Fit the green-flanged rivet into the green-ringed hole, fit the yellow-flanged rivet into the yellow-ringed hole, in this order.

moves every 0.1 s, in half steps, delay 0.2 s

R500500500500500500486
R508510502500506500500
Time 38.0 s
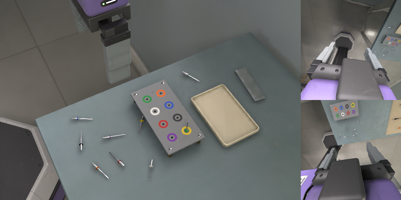C554 R482590336500600500547500412094e412517379 L469584439500600500547500412094e389532463

R521526503500518500485
R539552505500534500500
R559578510500552500485
R576600512500564500500
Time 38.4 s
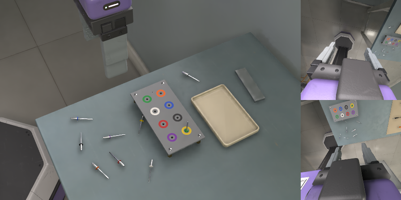C554 R484593336500600500540500408066e415518379 L469584439500600500547500412094e389532463

R586612514500572500486e600558508
R591618514500576500500e603568507 L500500500
R592620515500580500485e602576504
R592620515499580497500e596582499
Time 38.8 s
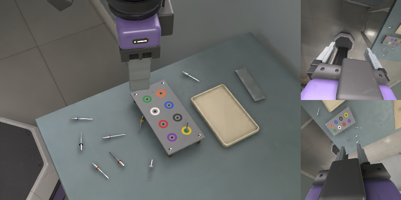C554 R497609338499600500504500400037e430526380 L470584439500600500547500412094e389532463

R591618514499578497500e591586494
R580614514499570497500e579584493
R567606512501558498500e567578490
R547590509501542498500e548564492
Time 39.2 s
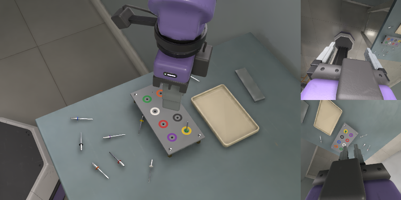C554 R511627341499600500463499407022e445539380 L470584439500600500547500412094e389532463

R527570504
R513546502
hold
hold
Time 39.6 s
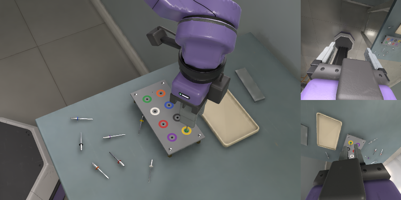C554 R517640342499600500447500415022e451548378 L470584439500600500547500412094e389532463

hold
hold
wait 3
R499514502500500500495
R499526502500500500491
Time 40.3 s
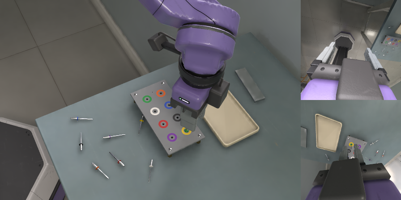C554 R517641342500600500447500415022e452548378 L470584439500600500547500412094e389532463

R500536500
R500534500
R501526498
R500518500
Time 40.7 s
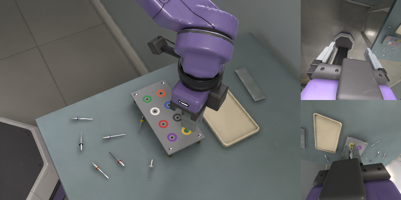C554 R517645342500600500447500415013e453550378 L469584439500600500547500412094e389532463

hold
hold
hold
R500500500500500500487
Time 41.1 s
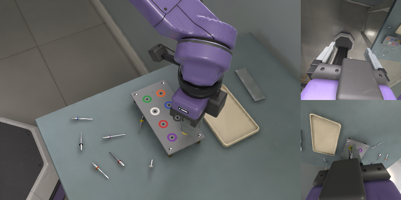C554 R517648342500600500447500415013e454551378 L469584439500600500547500412094e389532463

hold
hold
hold
hold
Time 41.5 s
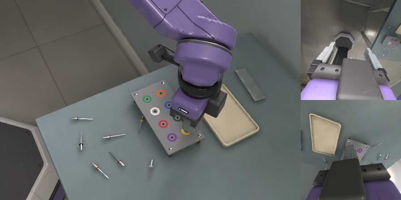C554 R517648342500600500447500415001e454551378 L469584439500600500547500412094e389532463

hold
R499488502
R499474502
R496456505500502500500
R487446514500506500500e475470519
R458456542500516500500e455464547
R426472571500528500500e434462573
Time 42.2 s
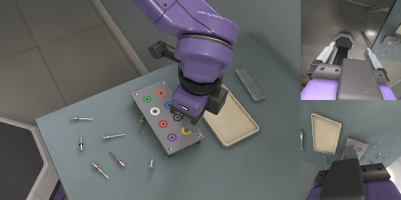C554 R517644342500600500446500416001e452548379 L470584439500600500547500412094e389532463

R406490591500536500500e422456576
R404500590500538500500e423448554
R423510570500530500500e442454524
R447518546499520502500e466464502
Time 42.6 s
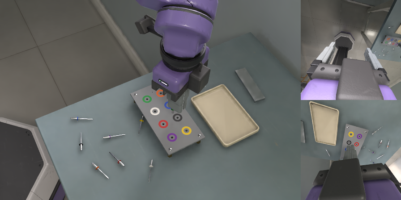C554 R506640353500600500435500424001e441542389 L470584439500600500547500412094e389532463

hold
R490510511
hold
hold
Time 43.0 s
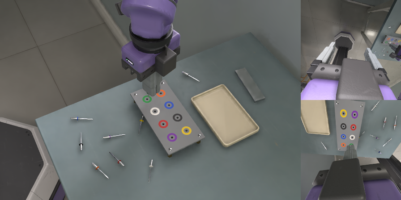C554 R498642360500600500427500432001e437537390 L469584439500600500547500412094e389532463

hold
hold
hold
hold
